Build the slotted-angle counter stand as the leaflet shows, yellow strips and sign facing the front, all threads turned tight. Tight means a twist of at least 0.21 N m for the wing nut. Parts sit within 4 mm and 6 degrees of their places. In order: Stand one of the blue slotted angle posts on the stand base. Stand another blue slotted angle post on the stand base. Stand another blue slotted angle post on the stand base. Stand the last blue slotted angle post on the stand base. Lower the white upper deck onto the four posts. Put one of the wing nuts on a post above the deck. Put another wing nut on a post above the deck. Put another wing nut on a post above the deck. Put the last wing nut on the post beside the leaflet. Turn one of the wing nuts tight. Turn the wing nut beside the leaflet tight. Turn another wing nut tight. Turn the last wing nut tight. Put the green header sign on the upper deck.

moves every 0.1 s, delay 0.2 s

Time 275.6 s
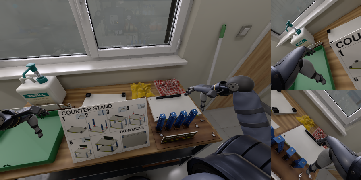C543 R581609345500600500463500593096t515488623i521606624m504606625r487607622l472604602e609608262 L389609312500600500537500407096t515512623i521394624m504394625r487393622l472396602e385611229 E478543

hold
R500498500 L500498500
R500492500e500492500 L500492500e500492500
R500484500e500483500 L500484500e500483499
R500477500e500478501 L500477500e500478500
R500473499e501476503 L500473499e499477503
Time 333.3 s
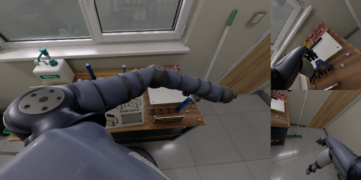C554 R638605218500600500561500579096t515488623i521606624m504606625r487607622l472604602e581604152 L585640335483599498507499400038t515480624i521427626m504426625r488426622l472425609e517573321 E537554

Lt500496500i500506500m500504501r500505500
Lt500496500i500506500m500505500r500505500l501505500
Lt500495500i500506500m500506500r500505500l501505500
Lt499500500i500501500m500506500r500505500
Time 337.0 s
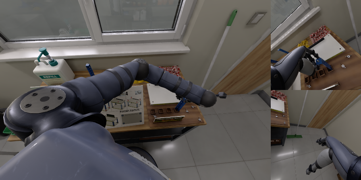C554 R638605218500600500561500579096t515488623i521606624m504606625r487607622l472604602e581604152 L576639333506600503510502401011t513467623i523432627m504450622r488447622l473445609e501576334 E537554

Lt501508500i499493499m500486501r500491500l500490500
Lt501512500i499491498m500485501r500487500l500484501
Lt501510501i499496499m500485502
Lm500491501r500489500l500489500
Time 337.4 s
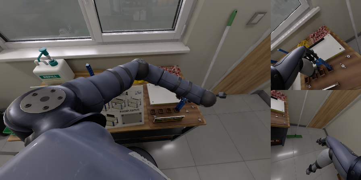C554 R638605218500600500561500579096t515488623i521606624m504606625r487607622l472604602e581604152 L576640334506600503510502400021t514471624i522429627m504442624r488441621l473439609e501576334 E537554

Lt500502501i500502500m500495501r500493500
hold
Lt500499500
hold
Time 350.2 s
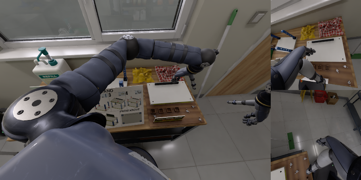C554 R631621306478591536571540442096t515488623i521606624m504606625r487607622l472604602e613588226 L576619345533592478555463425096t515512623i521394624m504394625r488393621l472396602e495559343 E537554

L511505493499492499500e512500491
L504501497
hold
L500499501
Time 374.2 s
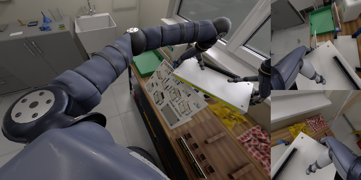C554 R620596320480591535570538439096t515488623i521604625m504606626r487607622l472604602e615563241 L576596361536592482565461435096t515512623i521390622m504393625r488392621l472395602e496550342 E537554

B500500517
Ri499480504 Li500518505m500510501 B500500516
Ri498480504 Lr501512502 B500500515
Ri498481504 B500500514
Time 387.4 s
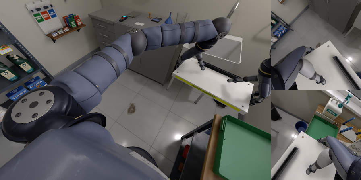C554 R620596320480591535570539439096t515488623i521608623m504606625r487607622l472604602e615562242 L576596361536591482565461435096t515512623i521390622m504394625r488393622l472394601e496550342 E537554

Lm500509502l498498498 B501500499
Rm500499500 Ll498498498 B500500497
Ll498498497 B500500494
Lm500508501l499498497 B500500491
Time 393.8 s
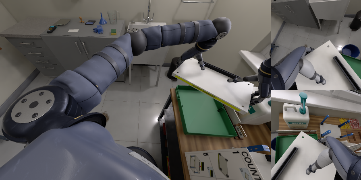C554 R620596320480591535570539440096t515488623i521608623m504607626r487607622l472604602e615563242 L576596361536591482565461435096t515512623i521390622m504394625r488393621l471394601e496550342 E537554

Lr500511503l499498497 B500500498
Lm500508501l499498498 B500500498
Ll499498498 B500500496
Ll499498498 B500500493
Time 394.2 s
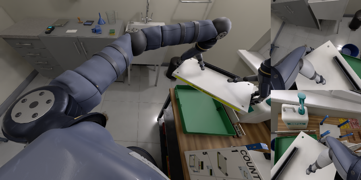C554 R620596320480591535570539440096t515488623i521608623m504607626r487607622l472604602e615563241 L576596361536591482565461435096t515512623i521390622m504394626r487393621l471394601e496550342 E537554

Ll499498498 B500500491
Ll499498497 B500500489
Lr501511502l499498497 B500500488
Ll499498497 B500500486
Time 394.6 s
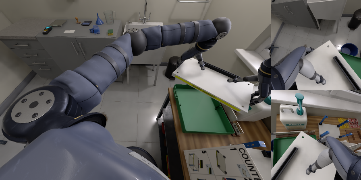C554 R620596320480591535570539440096t515488623i521608623m504607626r487607622l472604602e615563241 L576596361536591482565461435096t515512623i521390622m504394626r487393622l471394601e496550342 E537554

Ri500479505m499499500 Ll499498498 B500500485
Lm501508500l499498498 B500500483
Ll499498498 B500500483
Ll499498498 B500500483
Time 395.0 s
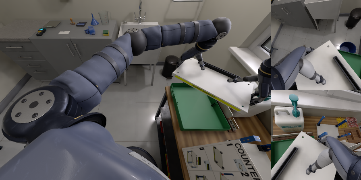C554 R620596320480591535570539440096t515488623i521608623m504606625r487607622l472604602e615563241 L576596361536591482565461435096t515512623i521390622m504394626r487393621l472394601e497550342 E537554

Rm501500500 Ll499498498 B500500483
Lr501511503l499498498 B500500483
Lm500508501l499498498 B500500483
Ri498480505 Ll499498498 B500500484
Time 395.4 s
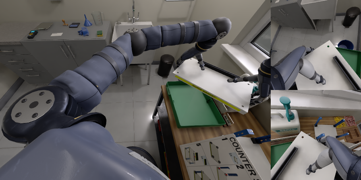C554 R620596320480591535570539440096t515488623i522608623m504606625r487607622l472604602e615563241 L576596361536591482565461435096t515512623i521390622m504394625r487393621l472394601e497550342 E537554

Ll499498497 B500500486
Ll499498497 B500500487
Ll499498497 B500500489
Ll498498498 B500500490
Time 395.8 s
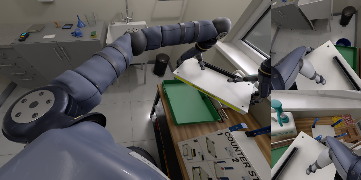C554 R620596320480591535570539440096t515488623i521608623m504607625r487607622l472604602e615563241 L576596361536591482565461435096t515512623i521390622m504394625r488393622l472394601e497550342 E537554

Ll498498498 B500500493
Ll498498498 B500500495
Rm500499500 Lm501508502l499498497 B500500497
Ll499498497
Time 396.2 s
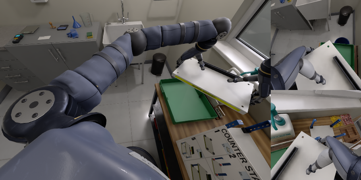C554 R620596320480591535570539440096t515488623i521608623m504607625r487607622l472604602e615563241 L576596361536591482565461435096t515512623i521390622m504394625r488393622l471394601e496550342 E537554

Ll499498497 B500500498
Lm500508501l499498498 B500500496
Ri500479505m499500500 Ll499498498 B500500494
Ll499498498 B500500491
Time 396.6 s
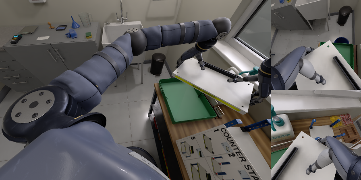C554 R620596320480591535570539440096t515488623i521608623m504606625r487607622l472604602e615563241 L576596361536591482565461435096t515512623i521390622m504393626r488393622l471394601e496550342 E537554

Ll499498498 B500500489
Ll499498497 B500500487
Ll499498497 B500500486
Rm501500500 Ll499498497 B500500485
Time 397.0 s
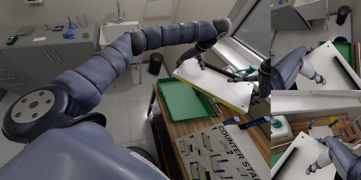C554 R620596320480591535570539440096t515488623i522608623m503607625r487607622l472604602e615563241 L576596361536591482565461435096t515512623i521390622m504394625r488393622l471394601e496550342 E537554

Lr500511502l499498498 B500500484
Ll499498498 B500500483
Ll499498498 B500500483
Ri498479505 Lr501511502l499498497 B500500483
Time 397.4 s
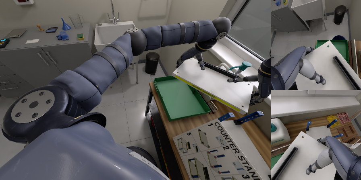C554 R620596320480591535570539440096t515488623i522608623m504607625r487607622l472604602e615563241 L576596361536591482565461435096t515512623i521390622m504394625r488393622l472394601e496550342 E537554

Ll499498497 B500500483
Ll499498497 B500500483
Ll499498498 B500500484
Lm501508500l499498498 B500500486
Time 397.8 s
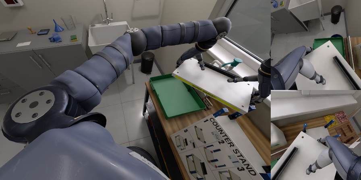C554 R620596320480591535570539440096t515488623i521608623m504607625r487607622l472604602e615563241 L576596361536591482565461435096t515512623i521390622m504394625r487393621l472394601e496550342 E537554

Lr501511503l499498498 B500500488
Ll499498498 B500500489
Ll499498498 B500500491
Ri500479505 Ll499498498 B500500493
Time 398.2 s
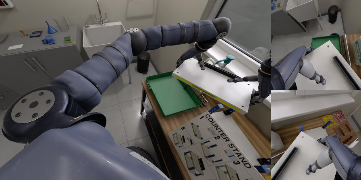C554 R620596320480591535570539440096t515488623i521608623m504607625r487607622l472604602e615563241 L576596361536591482565461435096t515512623i521390622m504394625r488393621l472394601e496550342 E537554

Lm500508501l499498498 B500500495
Ll499498498
Ll499498498 B500500499
Ll499498498 B500500498
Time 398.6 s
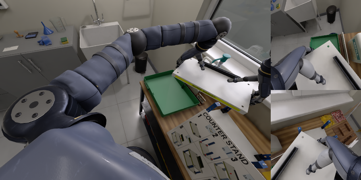C554 R620596320480591535570539440096t515488623i521608623m504607625r487607622l472604602e615563241 L576596361536591482565461435096t515512623i521390622m504394625r488393622l472394601e496550342 E537554

Ll499498498 B500500496
Ll498498498 B500500493
Lm500508502l498498498 B500500491
Ll499498498 B500500489
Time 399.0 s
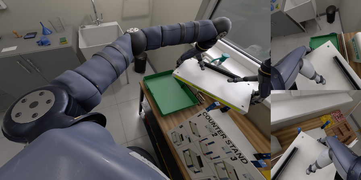C554 R620596320480591535570539440096t515488623i521608623m504607625r487607622l472604602e615563241 L576596361536591482565461435096t515512623i521390622m504394625r488393622l472394601e496550342 E537554

Ll499498497 B500500487
Li499518505m501508501l499498497 B500500486
Ll499498497 B500500485
Ll499498497 B500500484
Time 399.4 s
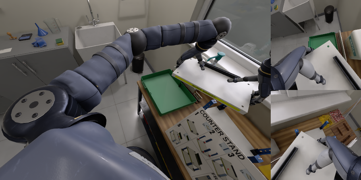C554 R620596320480591535570539440096t515488623i521608623m504607625r487607622l472604602e615563241 L576596361536591482565461435096t515512623i521390622m504393625r488393622l472394601e496550342 E537554

Ll499498498 B500500483
Ri499480505 Ll499498498 B500500483
Ll499498498 B500500483
Ll499498497 B500500483
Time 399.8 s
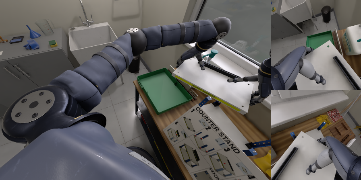C554 R620596320480591535570539440096t515488623i521608623m504607625r487607622l472604602e615563241 L576596361536591482565461435096t515512623i521390622m504394625r488393622l472394601e496550342 E537554

Ll499498497 B500500483
Ll499498497 B500500484
Lr500511503l499498497 B500500485
Ll499498498 B500500487
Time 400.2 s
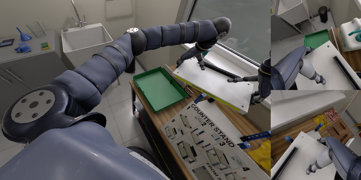C554 R620596320480591535570539440096t515488623i521608623m504607625r487607622l472604602e615563241 L576596361536591482565461435096t515512623i521390622m504394625r488393622l472394601e496550342 E537554

Ll499498498 B500500488
Ll499498497 B500500490
Lr501511502l499498497 B500500492
Ll499498497 B500500494
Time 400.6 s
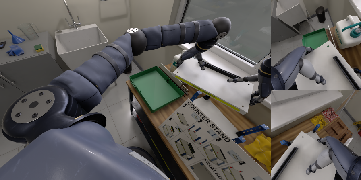C554 R620596320480591535570539440096t515488623i521608623m504607625r487607622l472604602e615563242 L576596361536591482565461435096t515512623i521390622m504394625r487393622l472394601e496550342 E537554

Ll499498497
Li500518505l499498497
Lm500508500l499498497 B500500499
Ll498498497 B500500497
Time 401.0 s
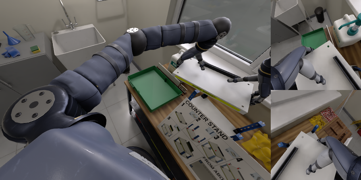C554 R620596320480591535570539440096t515488623i521608623m504607625r487607622l472604602e615563242 L576596361536591482565461435096t515512623i521390622m504394625r487393621l472394601e496550342 E537554

Ll498498498 B500500494
Lm501508501l498498498 B500500492
Ri499479505 Ll499498498 B500500489
Ll499498498 B500500488
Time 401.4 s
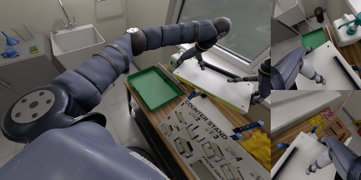C554 R620596320480591535570539440096t515488623i521608623m504607625r487607622l472604602e615563241 L576596361536591482565461435096t515512623i521390622m504394625r487393621l471394601e496550342 E537554

Ll499498498 B500500486
Ll499498498 B500500485
Ll499498498 B500500484
Ll499498498 B500500484
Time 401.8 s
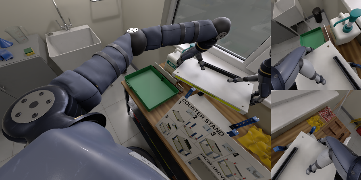C554 R620596320480591535570539440096t515488623i521608623m504607625r487607622l472604602e615563241 L576596361536591482565461435096t515512623i521390622m504394625r487393621l471394601e496550342 E537554

Ll499498498 B500500483
Ll499498498 B500500482
Ll499498498 B500500482
Lm500508502l499498498 B500500483
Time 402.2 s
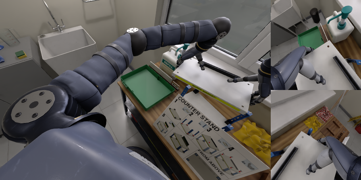C554 R620596320480591535570539440096t515488623i521608623m504607625r487607622l472604602e615563241 L576596361536591482565461435096t515512623i521390622m504394625r487393621l471394601e497550342 E537554

Ll499498498 B500500485
Ll499498498 B500500486
Ll499498498 B500500486
Ll499498498 B500500488
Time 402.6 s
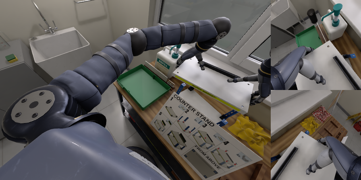C554 R620596320480591535570539440096t515488623i521608623m504607625r487607622l472604602e615563241 L576596361536591482565461435096t515512623i521390622m504394626r487393621l472394601e497550342 E537554

Ll499498498 B500500490
Ll499498498 B500500492
Lm501508501l499498498 B500500494
Ll500498498 B500500496
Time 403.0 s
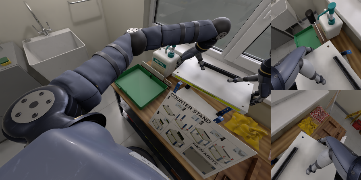C554 R620596320480591535570539440096t515488623i521608623m504607625r487607622l472604602e615563242 L576596361536591482565461435096t515512623i521390622m504394626r487393621l472394601e496550342 E537554

Ll500498498
Lr501510503l499498498 B500500499
Ll499498498 B500500497
Ll499498498 B500500494
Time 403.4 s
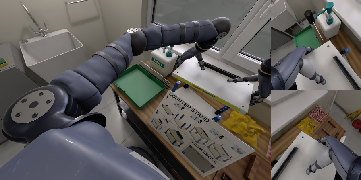C554 R620596320480591535570539440096t515488623i521608623m504607625r487607622l472604602e615563241 L576596361536591482565461435096t515512623i521390622m504394626r488393621l472394601e496550342 E537554

Ll499498497 B500500492
Lm500508500l499498497 B500500490
Ll499498497 B500500488
Ll499498497 B500500486
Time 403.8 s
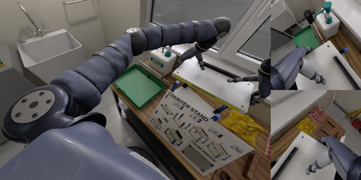C554 R620596320480591535570539440096t515488623i521608623m504607625r487607622l472604602e615563241 L576596361536591482565461435096t515512623i521390622m504394626r488393622l472394601e496550342 E537554

Lr500511502l498498497 B500500485
Ll498498497 B500500484
Ll498498498 B500500483
Ll499498498 B500500483
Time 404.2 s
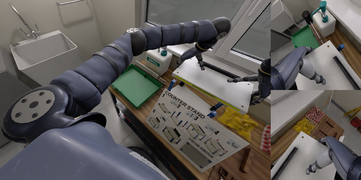C554 R620596320480591535570539440096t515488623i521608623m504607625r487607622l472604602e615563241 L576596361536591482565461435096t515512623i521390622m504394625r487393622l472394601e497550342 E537554

Lm500508501l499498498 B500500483
Ll499498498 B500500483
Ll499498498 B500500483
Ll499498498 B500500484
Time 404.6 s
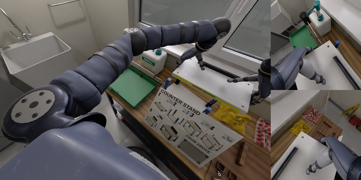C554 R620596320480591535570539440096t515488623i521608623m504607625r487607622l472604602e615563241 L576596361536591482565461435096t515512623i521390622m504394625r487393621l471394601e496550342 E537554

Lm501508502l499498498 B500500486
Ll499498498 B500500487
Ri499480505 Ll499498498 B500500489
Lr501510502l499498498 B500500491
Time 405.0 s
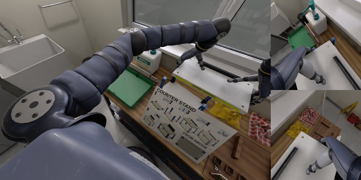C554 R620596320480591535570539440096t515488623i521608623m504607625r487607622l472604602e615563241 L576596361536591482565461435096t515512623i521390622m504394625r487393621l472394601e497550342 E537554

Ll499498498 B500500493
Ll499498498 B500500495
Ll499498498 B500500497
Lm501508501l499498498 B500500495
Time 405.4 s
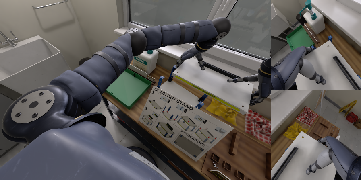C554 R620596320480591535570539440096t515488623i521608623m504607625r487607622l472604602e615563241 L576596361536591482565461435096t515512623i521390622m504394626r487393621l472394601e496550342 E537554

Ll499498498 B500500488
Ll499498498 B500500481
Lr501511503l499498498 B500500484
Ll499498498
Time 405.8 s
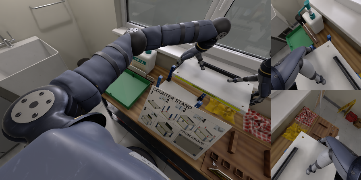C554 R620596320480591535570539440096t515488623i521608623m504607625r487607622l472604602e616563240 L576596361536591482565461435096t515512623i521390622m504394626r488393621l472394601e497550342 E537554

Ll499498498
Lm500508500l499498498
Ll499498498
Ll499498498
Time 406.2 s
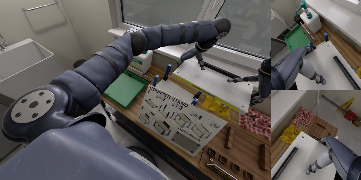C553 R620596320480591535570539440096t515488623i521608623m504607625r487607622l472604602e615563242 L576596361536592482565461435096t515512623i521390622m504394626r488393622l472394601e495550343 E537554

Ll499498498
Ll499498498
Ll499498498
Ll499498498
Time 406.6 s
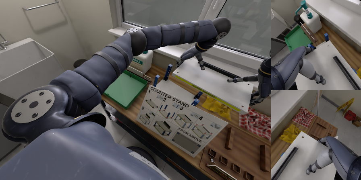C554 R620596320480591535570539440096t515488623i521608623m504607625r487607622l472604602e615563241 L576596361536591482565461435096t515512623i521390622m504394625r488393622l472394601e496550342 E537554

Lm500508501l499498498
Ri500479505 Ll499498498
Ll499498498
Ll499498498
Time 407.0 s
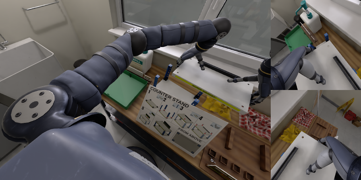C554 R620596320480591535570539440096t515488623i521608623m504607625r487607622l472604602e615563241 L576596361536591482565461435096t515512623i521390622m504394625r488393622l472394601e496550342 E537554

Ll499498498
Lm501508502l499498498
Ll499498498
Ri499479505 Lr500511502l499498498
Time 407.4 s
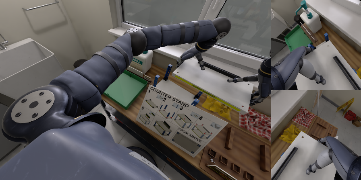C554 R620596320480591535570539440096t515488623i522608623m504607625r487607622l472604602e615563241 L576596361536591482565461435096t515512623i521390622m504394625r488393622l472394601e496550342 E537554

Ll499498498
Ll499498497
Ri498479505 Ll499498497
Ll499498497
Ll499498498
Lm500508501l499498498
Ll499498498
Ll499498498
Lr501510503l499498498
Ll499498498
Ll499498498
Ri500480505 Lm501508500l498498498
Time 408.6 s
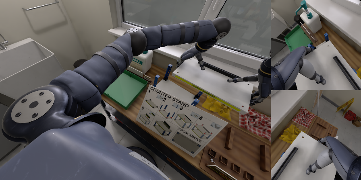C554 R620596320480591535570539440096t515488623i521608623m504607625r487607622l472604602e615563241 L576596361536591482565461435096t515512623i521390622m504394626r487393621l472394601e496550342 E537554

Ll498498498
Ll499498498
Ll499498497
Ll499498497
Lr501511502l499498497
Ll499498498
Ll499498498
Lm500507501l499498498
R488501509 L508500492l499498498
